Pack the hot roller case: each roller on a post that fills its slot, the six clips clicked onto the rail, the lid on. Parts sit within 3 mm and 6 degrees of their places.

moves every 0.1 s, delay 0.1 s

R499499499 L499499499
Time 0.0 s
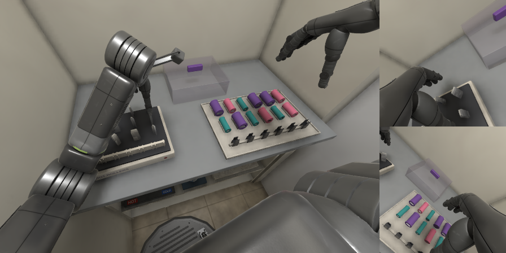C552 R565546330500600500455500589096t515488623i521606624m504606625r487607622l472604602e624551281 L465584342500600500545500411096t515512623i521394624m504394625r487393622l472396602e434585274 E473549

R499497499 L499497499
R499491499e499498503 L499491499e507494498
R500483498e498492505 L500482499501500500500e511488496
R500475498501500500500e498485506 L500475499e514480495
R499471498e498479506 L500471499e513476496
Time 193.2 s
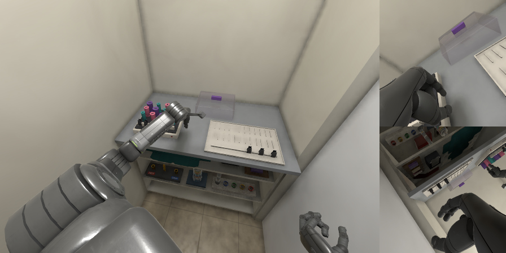C541 R596620285578500563443541571037t515520624i523573626m507573625r490540566l479539560e548631170 L501632408507598519487520403009t514471625i516436626m506456571r490460566l478460558e440608322 E544541

L559501479503502498500m500500502l500501501
L560501479503502498500m500500502
L560502478503502498500
L559502479504502498500e539508496
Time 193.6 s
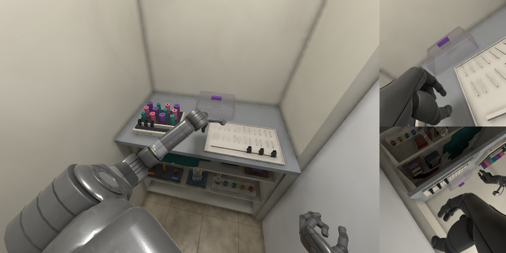C541 R596620286578500563443541571037t515520624i523573626m507573625r490540566l479539560e547631170 L523633400509597522485524404009t514471625i516436626m506457574r490460566l478461560e455613320 E544541

L559502478504502498500e540506495
L559502478503502498500e541505494
L560501478503502498500e544503492
L559502479503502498500e543501492
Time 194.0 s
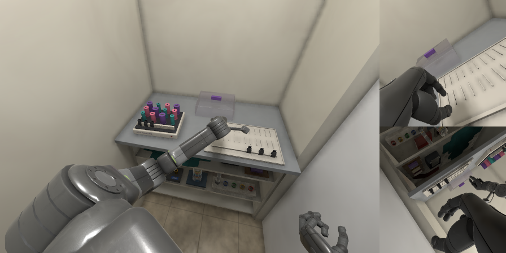C541 R596620286578500563443542571037t515520624i523573626m507573625r490540566l479539560e547631171 L545634392512596526483528406009t514471625i516436626m506457574r490460566l478461560e470615318 E544541

L559502479503502498500e543498490
L558502479503502498500e544496489
L552508481503501498500e537493493
L541519486e526492498
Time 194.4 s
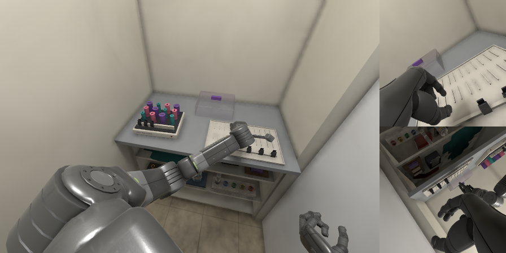C541 R596620286578500563443541571037t515520624i523573626m507573625r490540566l479539560e547631171 L567635385515594530482532407009t514471625i516436626m506457574r490460566l478461560e486613315 E544541

L525523492501500499500e514494500
L511514497
hold
L499499499
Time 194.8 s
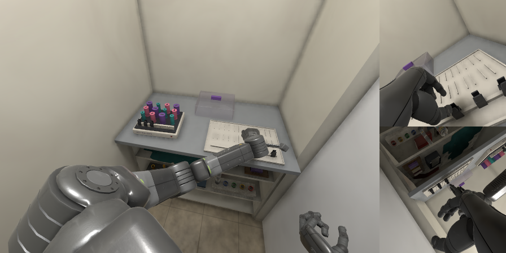C541 R596620286578500563443541571037t515520624i523573626m507573625r490540566l479539560e547631171 L576641382516594531482534408009t514471625i516436626m506457574r490460566l478461560e490612315 E544541

hold
L499501499
L498509499500501499500
L497517498
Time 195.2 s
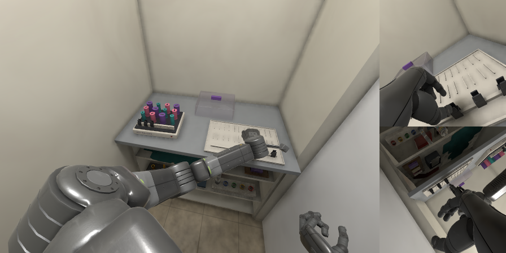C541 R596620286578500563443541571037t515520624i523573626m507573625r490540566l479539560e547631171 L576642382516594531482534408009t514471625i516436626m506457574r490460566l478461560e490612315 E544541

L497520498
L498515499
L499508499
hold
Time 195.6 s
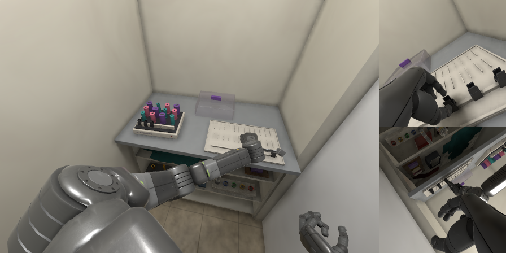C541 R596620286578500563443541571037t515520624i523573626m507573625r490540566l479539560e547631171 L575648382517594531481534408009t514471625i516436626m506457574r490460566l478461560e489613313 E544541

hold
L500499500t501496500i500503500
Lt500494500i500505500
Li500505500
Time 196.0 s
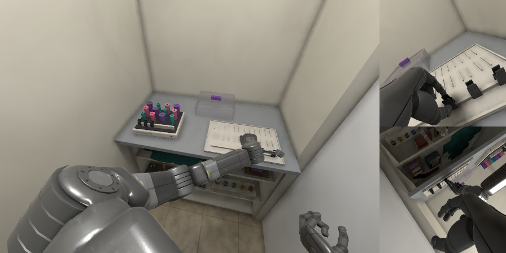C541 R596620286578500563443541571037t515520624i523573626m507573625r490540566l479539560e547631171 L575649382517594531481534408007t515469625i516437626m506457574r490460566l478461560e489613313 E544541

Lt500495500i500506500
Lt501494498i501507498r500500499l501500499
Lt501488495i502513495m500500497r500500497l501500497
Lt502483493i503517493
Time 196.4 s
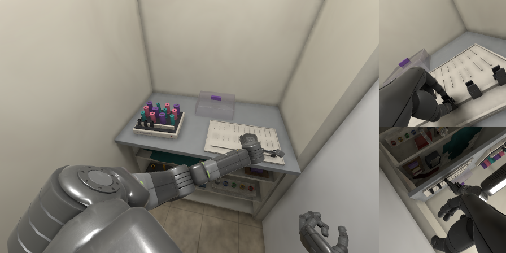C541 R596620286578500563443541571037t515520624i523573626m507573625r490540566l479539560e547631171 L576649382517594531481534408003t515467625i515440626m506457574r490460566l479461559e489613313 E544541

Lm500500497r500500497l501500497
Lt502482494i503516494m500500497r500500497l501499497
Lm500500497
Lm500500497r500500497l500500498
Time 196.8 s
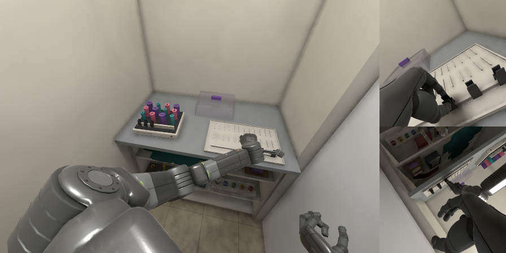C541 R596620286578500563443541571037t515520624i523573626m507573625r490540566l479539560e547631171 L575649382517594531481534408002t515466624i516441625m506456569r490460561l479460555e489613313 E544541

Lm500500497r500500497l500500498
hold
Lm500500497r500499497l500499498
L498498499
Lm500500497
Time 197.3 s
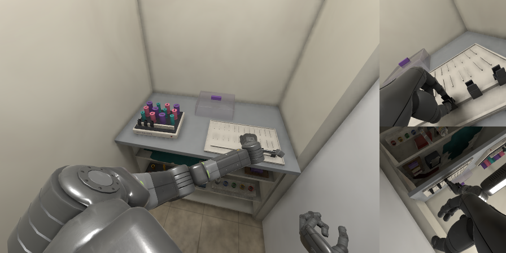C541 R596620286578500563443541571037t515520624i523573626m507573625r490540566l479539560e547631171 L576649382517594531481534408002t515466624i516441625m506456566r490460558l479460552e489614313 E544541

hold
Lm500499498r499499499l500499499
hold
hold
L500492500r500498499
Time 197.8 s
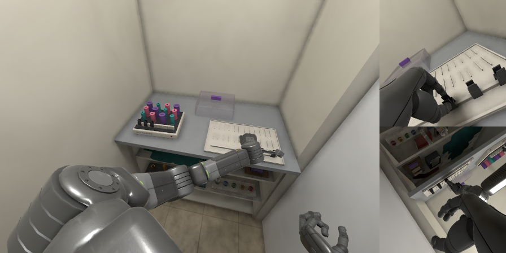C541 R596620286578500563443541571037t515520624i523573626m507573625r490540566l479539560e547631171 L575649382517594531481534408002t515466624i516441625m506455563r490459556l478459551e489614313 E544541

L498484500
L490471503501500501500
L479465506
L464470511502499502500
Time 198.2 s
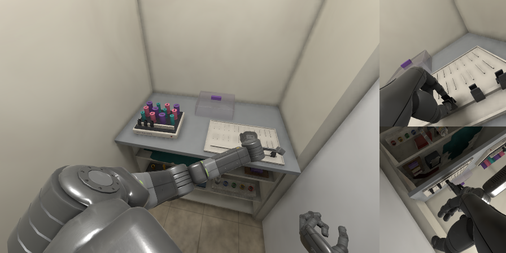C541 R596620286578500563443541571037t515520624i523573626m507573625r490540566l479539560e547631171 L573642382517593531481534408002t515466624i516441625m506455563r490457556l478459551e486613315 E544541

L451481515503499503500
L443490517504499504500e453502511
L442492518504499504500e450500511
L442492518503499504500
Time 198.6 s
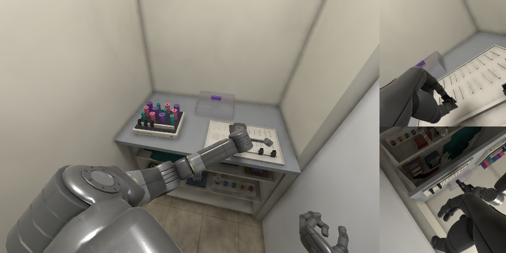C541 R596620286578500563443541571037t515520624i523573626m507573625r490540566l479539560e547631171 L555635388513593535481537409002t515466624i516441625m506455563r490457556l478459551e470614319 E544541

L442493518503499504500
L442492518503499504500
L443492517504499504500
L444491517504499504500e452486504
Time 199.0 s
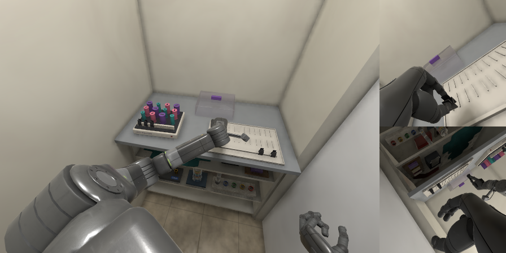C541 R596620286578500563443541571037t515520624i523573626m507573625r490540566l479539560e548631171 L533632395508592539480540410002t515466624i516441625m506455563r490457556l478459551e452612321 E544541

L443492518504499504500
L443492518503498504500
L442493518503498504500
L443491517503499505500
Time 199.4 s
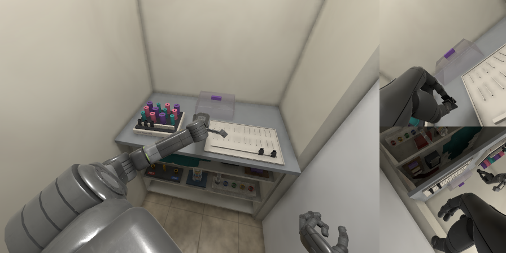C541 R596620286578500563443541571037t515520624i523573626m507573625r490540566l479539560e548631171 L512630402503590543480543412002t515466624i516441625m506455563r490457556l478459551e434606321 E544541

L443492517503499504500
L443492516503499504500e457470497
L442494516503499503500e457467495
L441495515
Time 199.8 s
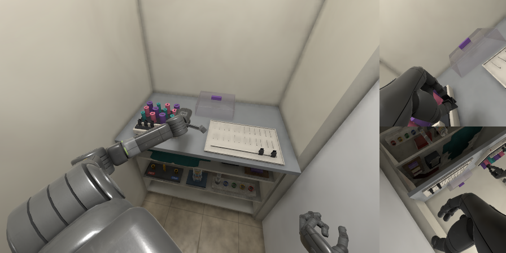C541 R596620286578500563443541571037t515520624i523573626m507573625r490540566l479539560e548631170 L490627408498588547478545414002t515466624i516441625m506455563r490457556l478459551e418595320 E544541

L441497514
L441497513500499501500
L443499512
L451506511
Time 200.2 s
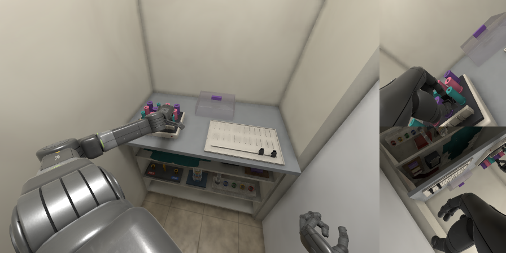C541 R596620286578500563443541571037t515520624i523573626m507573625r490540566l479539560e548631170 L468626414497588548478546414002t515466624i516441625m506455563r490457556l478459551e405584316 E544541

L462512510
L478511507
L491506503
hold
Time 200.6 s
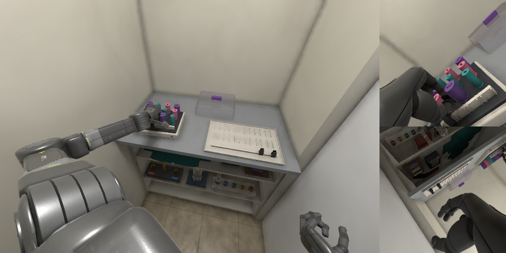C541 R596620285578500563443542571037t515520624i523573626m507573625r490540566l479539560e548631170 L455629417496588548478546414002t515466624i516441625m506455563r490457556l478459551e403583313 E544541

hold
Lt503483494
hold
hold
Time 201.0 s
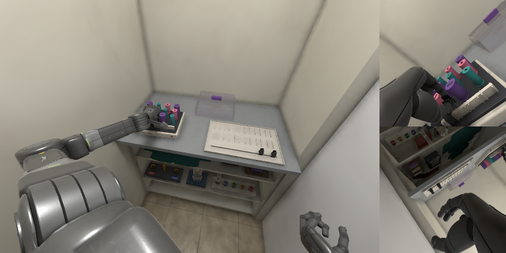C541 R596620285578500563443541571037t515520624i523573626m507573625r490540566l479539560e548631170 L454630417496588548478546414003t516466624i516441625m506455563r490457556l478459551e403583313 E544541

L503499501
hold
hold
hold
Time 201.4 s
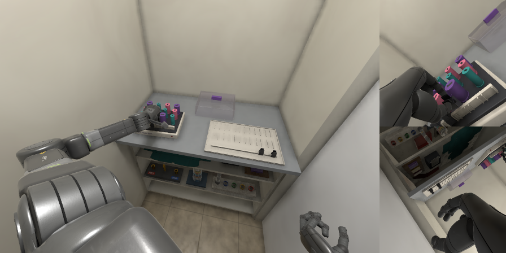C541 R596620285578500563443541571037t515520624i523573626m507573625r490540566l479539560e548631170 L455630417496588548478546414003t516466624i516441625m506455563r490457556l478459551e403583313 E544541

L501505498501501500500
L501510498501502500500
L501511498
L501506500
L502503503
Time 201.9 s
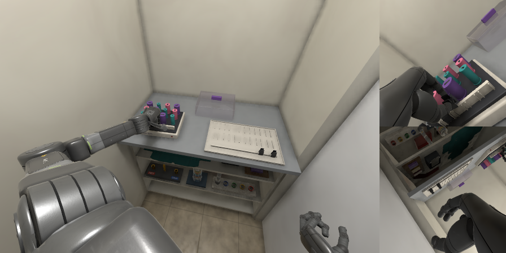C541 R596620285578500563443541571037t515520624i523573626m507573625r490540566l479539560e548631170 L455633417497587549477547415003t516466624i516441625m506455563r490457556l478459551e403586312 E544541

L502501506498500501500e503493509
L504500508492498502500e504476521
L504500508485497503500
L505499506484496503500
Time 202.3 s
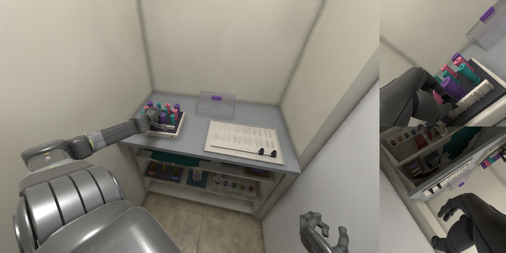C541 R596620286578500563443541571037t515520624i523573626m507573625r490540566l479539560e548631170 L455634419495590544477541412003t516466624i516441625m506455563r490457556l478459551e405579318 E544541

L505498504486496502500
L505500501490497501500
L502503501494499498500
L497505501495500492500
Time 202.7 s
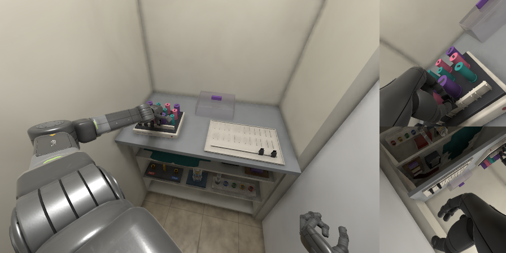C541 R596620285578500563443541571037t515520624i523573626m507573625r490540566l479539560e548631170 L456634420492596528481526405003t515466624i516441625m506455563r490457556l478459551e408574323 E544541

L493504501495500486500
L494501501496500488500
L497499500
hold
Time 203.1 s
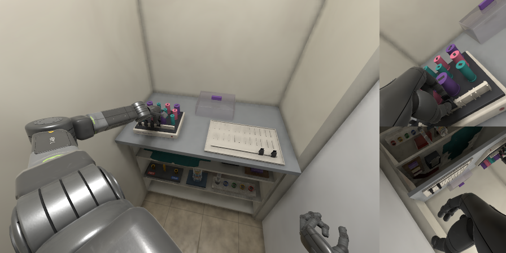C541 R596620285578500563443542571037t515520624i523573626m507573625r490540566l479539560e548631170 L455636420505597522484523404002t516466624i516441625m506455563r490457556l478459551e407571323 E544541

hold
hold
hold
hold
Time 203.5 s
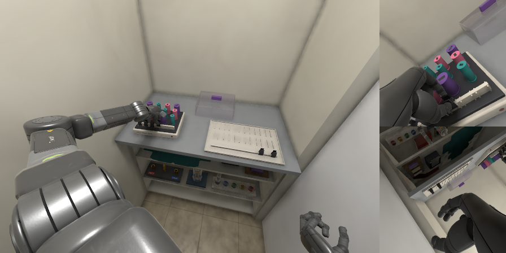C541 R596620285578500563443541571037t515520624i523573626m507573625r490540566l479539560e548631170 L455636420505597522484523404003t516466624i516441625m506455563r490457556l478459551e406571323 E544541

hold
hold
L498504499499500495500t504474490i504524489r500500501
L496509500498500491500t505468485i506530484
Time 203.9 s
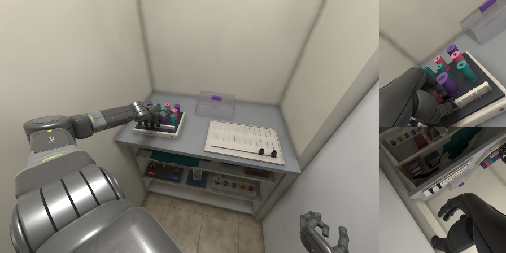C541 R596620285578500563443541571037t515520624i523573626m507573625r490540566l479539560e548631170 L455636420507597522484523404002t516465624i516441625m506455563r490457556l478459551e406571323 E544541

L495515500498499492500t505467485i506531484
L498517500r500500499
L500514499
L500511498
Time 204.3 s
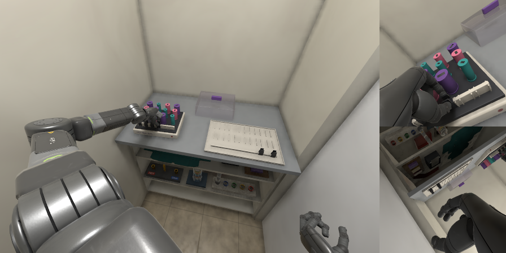C541 R596620286578500563443541571037t515520624i523573626m507573625r490540566l479539560e548631171 L454639421514597522487523404001t516464624i516441625m506455563r490457556l478459551e407573324 E544541

L500504499499500501500
L500496499
L500494499
hold
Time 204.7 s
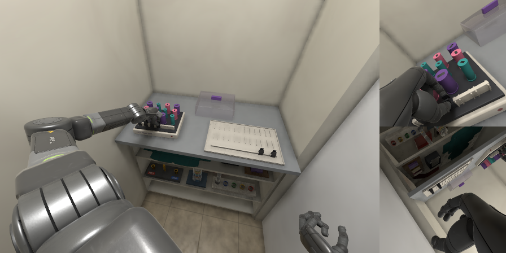C541 R596620286578500563443542571037t515520624i523573626m507573625r490540566l479539560e548631170 L453638420514597520486522403001t516464624i516441625m506455563r490457556l478459551e406570323 E544541

hold
Lt504469486
hold
Lt502484495i503517494
L500496498t501500500i500501500
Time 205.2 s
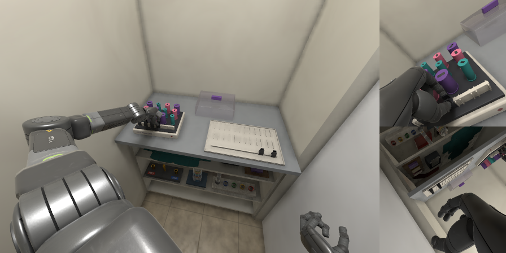C541 R596620285578500563443542571037t515520624i523573626m507573625r490540566l479539560e548631170 L453638420514597520486522403002t516464624i516440625m506455563r490457556l478459551e406570322 E544541

Lt500501500i500499500
L500496498t500502499i500499499
L505490496t500499499i500502499
L513479492t500501500i500502499
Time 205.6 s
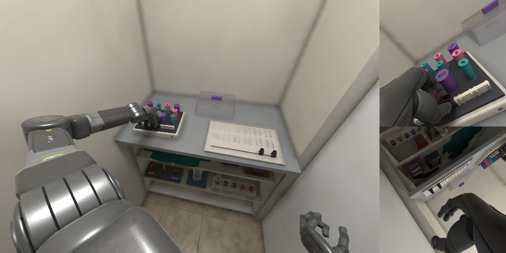C541 R596620285578500563443542571037t515520624i523573626m507573625r490540566l479539560e548631170 L454637419514597520486522403005t516466624i516436626m506455563r490457556l478459551e406569323 E544541

L526476489t500504500i500499499e498489501
L540484488t500505501m500500502r500501501l500501501e505509502
L551495489i499498500r500501502l501502503e514532503
L559500490t499502500m500501507r500502506l501502505e522542505
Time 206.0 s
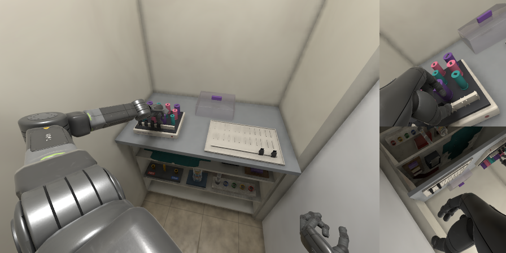C541 R596620285578500563443541571037t515520624i523573626m507573625r490540566l479539560e548631170 L466631416514597521487523404009t516470624i515435625m506455564r490458557l478460552e407571324 E544541

L564500489m500501504r500501504e530545507
L566500487m500501507r500503504
L565499484500501499500m500500505r500502503l500499503
L564500482m500500505r500501503
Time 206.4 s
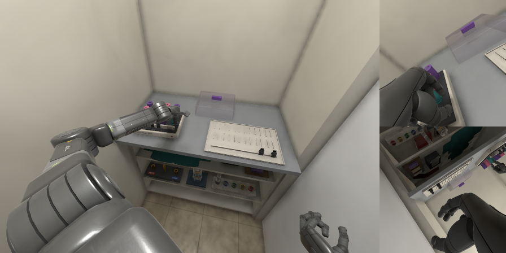C541 R596620285578500563443541571037t515520624i523573626m507573625r490540566l479539560e548631170 L489632411514597520486522404009t515470624i515435625m507457571r490461562l479461556e419587326 E544541

L563501481499501499500r500500502l500500503
L563501480499501499500
L562501480499502498500r500499501
L562501480r500499501
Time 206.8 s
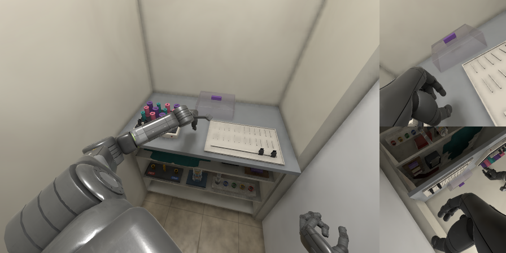C541 R596620285578500563443541571037t515520624i523573626m507573625r490540566l479539560e548631170 L513632404516597519485522404009t515470624i515436625m507457574r490461565l479461559e435598328 E544541

L561502480r500499501
L562501480499501499500e548514502
L562501479499502498500r500500501e548510501
L562501480e549508500
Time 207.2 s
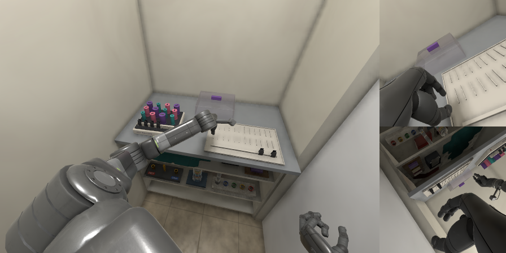C541 R596620286578500563443541571037t515520624i523573626m507573625r490540566l479539560e547631171 L535633397518597518484521404009t515470624i515436625m507457574r490460566l479461559e453604329 E544541

L562502479
L562501479499501499500
L562500479499501498500
L562500480499502498500
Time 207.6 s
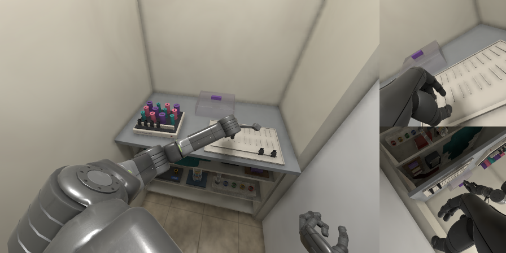C541 R596620286578500563443541571037t515520624i523573626m507573625r490540566l479539560e547631171 L559634389520597516483520404009t515470624i515436625m507457574r490460566l479461559e473606327 E544541

L562501479
L562501479500501499500
L559504480500501499500e551487488
L548514484500501499500e541488487
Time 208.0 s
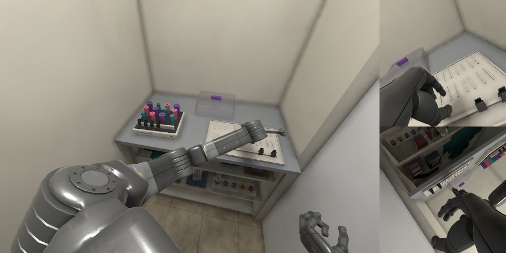C541 R596620286578500563443541571037t515520624i523573626m507573625r490540566l479539560e547631171 L582635382521597515481519404009t515470624i515436625m507457574r490460566l479461559e493603323 E544541

L533522490
L516519494
L506509498500500499500
hold
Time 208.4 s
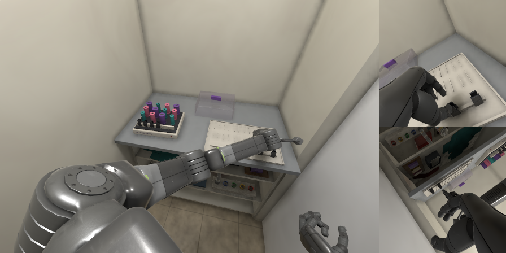C541 R596620286578500563443541571037t515520624i523573626m507573625r490540566l479539560e547631171 L591641379522596515481519404009t515470624i515436625m507457574r490460566l479461559e501601319 E544541

hold
hold
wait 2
L498499500
L497499500
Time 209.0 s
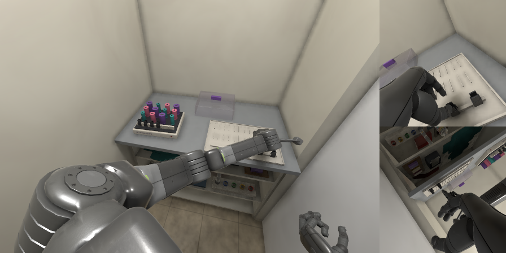C541 R596620286578500563443541571037t515520624i523573626m507573625r490540566l479539560e547631171 L591641379522596515481519404009t515470624i515436625m507457574r490460566l479461559e501601319 E544541

hold
L499499500
hold
hold
L499505499
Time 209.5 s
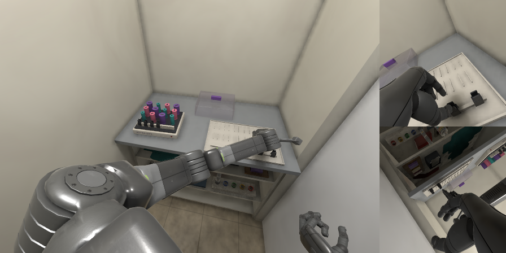C541 R596620286578500563443541571037t515520624i523573626m507573625r490540566l479539560e547631171 L590641379522596515481519404009t515470624i515436625m507457574r490460566l479461559e500601319 E544541

L499514498
L498519498
L499517498
L499511499
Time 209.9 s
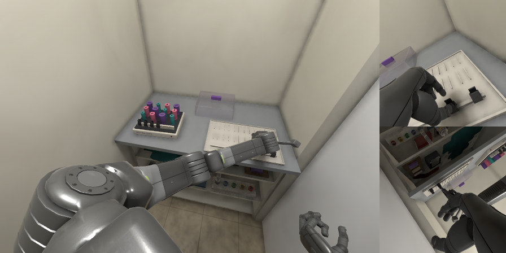C541 R596620286578500563443541571037t515520624i523573626m507573625r490540566l479539560e547631171 L590647379522596515481519404009t515470624i515436625m507457574r490460566l479461559e501603318 E544541

L500505499
hold
hold
Lt500496500i500504500
hold
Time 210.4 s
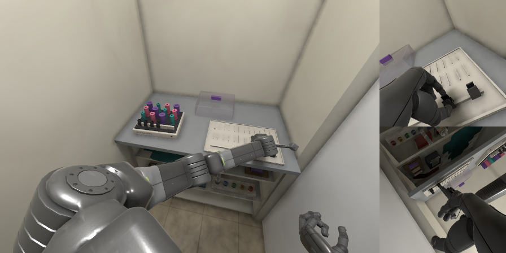C541 R596620286578500563443541571037t515520624i523573626m507573625r490540566l479539560e547631171 L590649379522596515481519404009t515470624i515436625m507457574r490460566l479461559e501603318 E544541

Li500504500
Lt500497500i501505500
Lt500501500i500501500
Lt501494498i501507498m500500499r500500499l500500499
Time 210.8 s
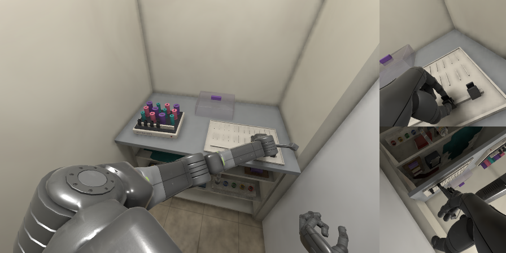C541 R596620286578500563443541571037t515520624i523573626m507573625r490540566l479539560e547631171 L590649379522596515481519404004t515467624i516440626m507457574r490460566l479461559e501603318 E544541

Lt501487496i502512495m500500497r500500497l501500497
Lt502483494i503515494
Lm500500497r500500497
Lt501483495i502514495m500500497r500500497l501500498
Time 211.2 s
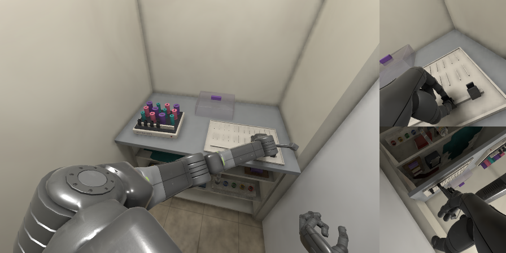C541 R596620286578500563443541571037t515520624i523573626m507573625r490540566l479539560e547631171 L590649379522596515481519404002t515466624i516442625m507456571r490460563l479461557e501603318 E544541

Lt501484495m500500497l500500498
Lm500500497r500500497l500500498
Lm500500497r500500497l500500498
L500497500
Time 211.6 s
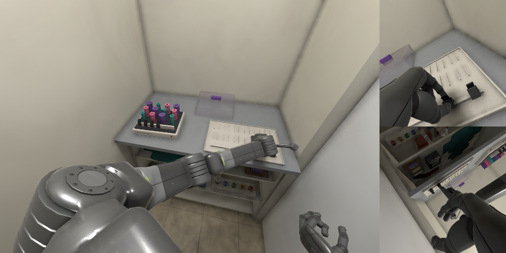C541 R596620286578500563443541571037t515520624i523573626m507573625r490540566l479539560e547631171 L590649379522596515481519404002t515466624i516441625m507456568r491460560l479461554e501603318 E544541

L500492500m500500497r500499498l500499498
L497484501
L488471503
L476464507501500501500m500499498r499499499l500499499
